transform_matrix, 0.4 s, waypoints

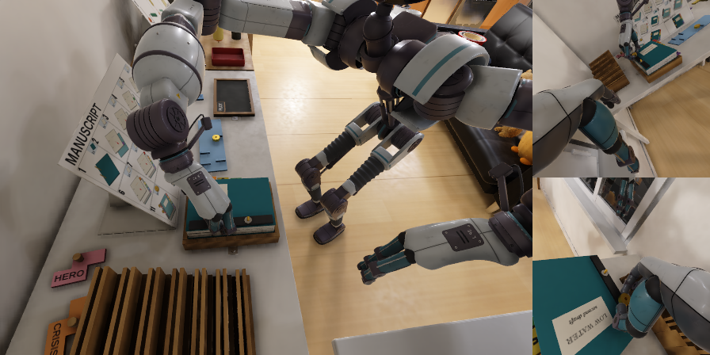R 743 187 82, 0 2 -100, -21 98 2, 11, tips 24 36 133, 27 78 135, 9 56 78. L 475 479 157, 0 0 -100, -92 39 0, 119, tips 22 14 152, 30 -130 154, 6 -130 154. Base. Camera 821 481 614, -37 -52 -77, -86 50 8
right matrix: -0.978 -0.207 0.000 0.743 -0.207 0.978 0.021 0.187 -0.004 0.021 -1.000 0.082; gripper: 0.011; thumb: 0.024 0.036 0.133; index: 0.027 0.078 0.135; middle: 0.009 0.056 0.078
left matrix: -0.388 -0.921 0.004 0.475 -0.921 0.388 0.000 0.479 -0.002 -0.003 -1.000 0.157; gripper: 0.119; thumb: 0.022 0.014 0.152; index: 0.030 -0.130 0.154; middle: 0.006 -0.130 0.154
base: 0.000 0.000 0.000

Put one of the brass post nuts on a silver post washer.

right matrix: -0.575 -0.818 -0.018 0.741 -0.818 0.575 0.007 0.187 0.005 0.018 -1.000 0.081; gripper: 0.018; thumb: 0.024 0.032 0.133; index: 0.025 0.085 0.135; middle: 0.009 0.055 0.085
left matrix: -0.387 -0.922 0.003 0.475 -0.922 0.387 0.001 0.479 -0.002 -0.003 -1.000 0.157
